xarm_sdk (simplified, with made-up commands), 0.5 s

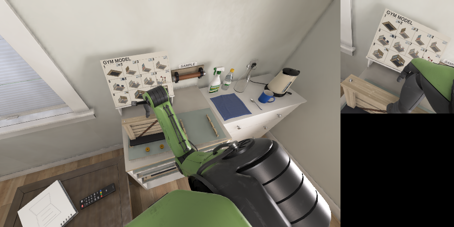R 538 -168 278, 8 19 -98, 94 -34 1, 38, tips 15 10 124, 15 83 125, 6 43 74, -10 40 66. Base. Head -33 52. Camera 113 -41 791, 52 -34 -79, -55 -84 0
arm.set_servo_cartesian([537.8, -168.2, 277.9, 179.6, -11.8, 70.0])
arm.set_gripper_position(339)
arm.move_thumb(15.0, 9.8, 124.0)
arm.move_index(15.0, 82.9, 125.2)
arm.move_middle(6.3, 43.5, 73.8)
arm.move_ring(-9.9, 40.0, 66.2)
base.move(0.0, 0.0, 0.0)
head.move(-33.1, 51.9)

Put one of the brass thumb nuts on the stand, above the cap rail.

arm.set_servo_cartesian([518.2, -166.8, 270.9, 179.8, -10.9, 71.0])
arm.set_gripper_position(266)
arm.move_thumb(15.0, 15.8, 124.0)
arm.move_index(14.9, 77.9, 125.2)
arm.move_middle(6.3, 43.7, 73.3)
arm.move_ring(-9.8, 40.0, 66.3)
